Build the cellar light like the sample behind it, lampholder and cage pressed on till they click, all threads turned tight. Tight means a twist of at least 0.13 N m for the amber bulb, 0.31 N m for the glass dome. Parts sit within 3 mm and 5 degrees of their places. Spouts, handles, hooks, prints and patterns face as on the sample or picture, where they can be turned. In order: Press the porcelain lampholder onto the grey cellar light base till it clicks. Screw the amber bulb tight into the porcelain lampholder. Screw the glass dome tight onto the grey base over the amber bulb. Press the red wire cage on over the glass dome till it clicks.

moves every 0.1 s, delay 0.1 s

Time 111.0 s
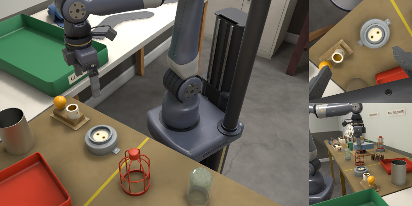C541 R452624415500600499556500417110e525562457

hold
R499502506500490500500
R497505515500474499500
R496507521500463499500
R496507522500460500500
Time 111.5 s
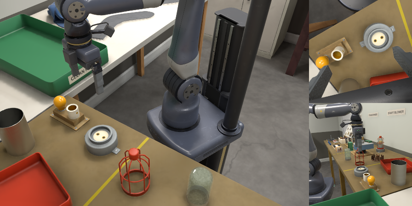C541 R451625419500600499575499434110e526562457

R496507523500458500500
R496508523500457500500
R496507521500461500500
R497506519500465500500
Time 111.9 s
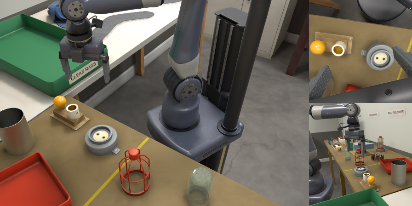C541 R449629429500600499600500491110e527562458

R498504513500475500500
R499502506
hold
hold
